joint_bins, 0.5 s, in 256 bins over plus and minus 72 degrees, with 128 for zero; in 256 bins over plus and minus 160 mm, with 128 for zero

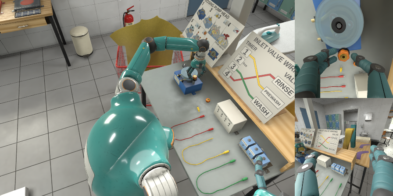R joints 11 63 65 132 99 -66 94, 376 -366 427, 88 47 -7, 48 -88 4, 126, tips 0 -75 146, 12 74 147, -12 74 147. L joints 93 77 -71 85 -82 91 19, 529 363 138, 0 0 -100, 98 -18 0, 34, tips 0 26 145, 12 -25 147, -12 -25 146. Torso joints 457. Base. Camera -79 -435 1050, 21 61 -76, 94 -34 -1

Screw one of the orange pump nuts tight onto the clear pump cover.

128 128 128 128 128 128 128 255 128 128 128 128 128 128 128 128 128 130 129 124 129 130 125 233 69 128 128 128 128 128 128 128 128 128 128 128 128 128
